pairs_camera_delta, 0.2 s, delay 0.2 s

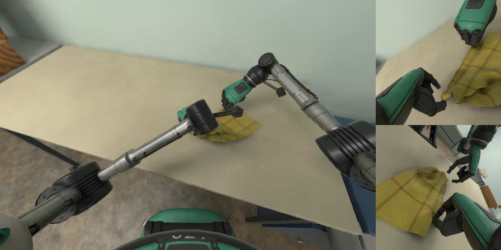R 177 -74 619, -13 40 91, -83 46 -32, 0, tips 13 40 123, 17 53 123, 7 45 62, -10 43 56, -22 42 51. L 23 11 530, -1 59 81, 22 79 -57, 18, tips 15 -24 124, 15 -70 126, 6 -43 74, -10 -40 66, -21 -39 60. Base. Head 0 45. Camera 1254, 0 -58 -81

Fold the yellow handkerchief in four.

R: position x=+0 y=+1 z=+2 thumb thumb_x=+4 thumb_y=+20 thumb_z=-9 index index_x=+4 index_y=-17 index_z=-8 middle middle_x=+0 middle_y=-1 middle_z=+1 ring ring_x=+0 ring_y=+0 ring_z=+0 little little_x=+1 little_y=-1 little_z=+1 | L: position x=+3 y=+3 z=+6 grip=+1 thumb thumb_x=+0 thumb_y=+1 thumb_z=+0 index index_x=+0 index_y=+0 index_z=+0 middle middle_x=+0 middle_y=+0 middle_z=+0 ring ring_x=+0 ring_y=+0 ring_z=+0 little little_x=+1 little_y=+0 little_z=+0 | base forward=+0 left=+0 turn_left=+0.0
